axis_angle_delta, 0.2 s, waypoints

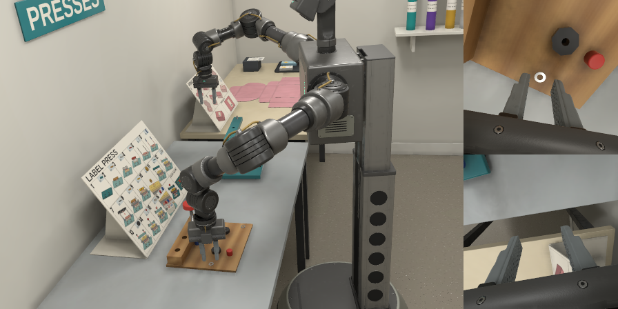R 541 -520 1002, 0 0 -100, 99 -13 0, 52. L 471 429 820, 0 0 -100, -100 -6 0, 29. Base. Camera 258 1687 1759, 8 -90 -43, -99 -4 -9

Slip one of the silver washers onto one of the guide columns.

right position: 0.0 0.0 0.0
left position: 0.0 0.1 -0.4
base: 0.0 0.0 0.0
